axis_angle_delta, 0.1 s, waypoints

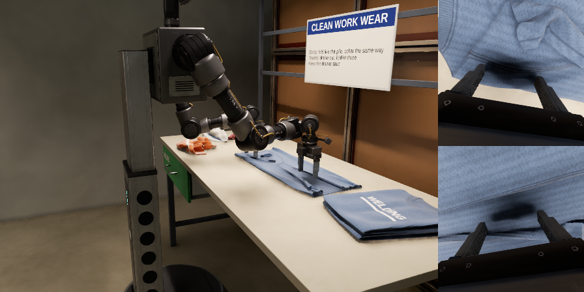R 558 -238 861, 0 0 -100, 5 -100 0, 90. L 469 139 861, 1 0 -100, 5 -100 0, 90. Base. Camera -286 -1445 1340, 33 91 -24, 94 -35 -1

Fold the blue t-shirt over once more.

right position: -0.1 0.3 -2.3; rotation: 1.00 0.00 0.07 0.1
left position: -0.1 0.2 -1.8; rotation: 0.84 0.54 0.04 0.1
base: 0.1 0.0 0.0
